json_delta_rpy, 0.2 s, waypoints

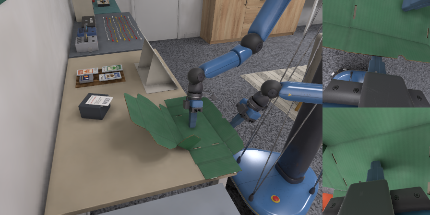R 578 -18 816, 14 33 -94, -1 -94 -33, 0. L 415 51 834, 50 -17 -85, 0 -98 19, 0. Base. Camera 902 725 1492, -19 -79 -58, -97 25 -1

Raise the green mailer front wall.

{"right": {"position": {"x": -1.7, "y": -2.1, "z": -12.7}, "rotation": {"roll": -0.6, "pitch": 0.1, "yaw": 0.1}}, "left": {"position": {"x": 21.8, "y": 4.8, "z": 20.0}, "rotation": {"roll": -1.6, "pitch": 4.5, "yaw": -0.9}}, "base": {"forward": -0.2, "left": -0.4, "turn_left": 0.0}}
